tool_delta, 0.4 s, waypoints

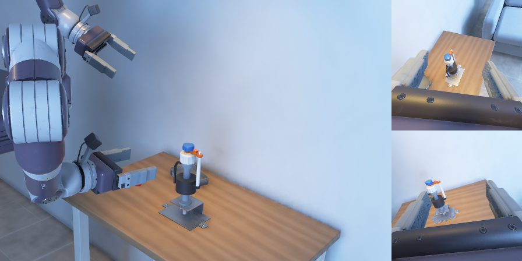R -105 469 943, 75 7 66, 65 6 -76, 94. L -188 309 1238, 84 50 -21, -39 29 -88, 94. Base. Camera 803, 2 37 93, 100 -6 0

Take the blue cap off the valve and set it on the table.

R500501501 L501500502 B564412438
